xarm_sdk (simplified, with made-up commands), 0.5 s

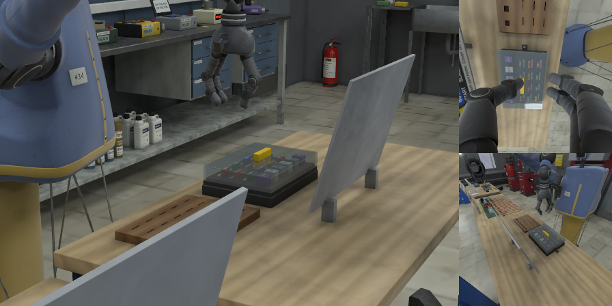R 561 -53 243, -2 2 -100, -96 27 2, 44, tips 0 -34 177, 15 33 178, -15 33 178. Base. Camera 1024 -1823 624, -25 93 -27, 97 26 1
arm.set_servo_cartesian([560.9, -53.4, 243.2, 178.6, 0.8, -105.6])
arm.set_gripper_position(248)
arm.move_thumb(0.0, -34.3, 176.7)
arm.move_index(15.2, 32.6, 177.6)
arm.move_middle(-15.2, 32.7, 177.7)
base.move(0.0, 0.0, 0.0)

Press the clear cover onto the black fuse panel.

arm.set_servo_cartesian([554.1, -59.9, 249.8, 178.1, 0.2, -105.1])
arm.move_thumb(0.0, -34.1, 176.8)
arm.move_index(15.2, 32.7, 177.6)
arm.move_middle(-15.2, 32.8, 177.7)
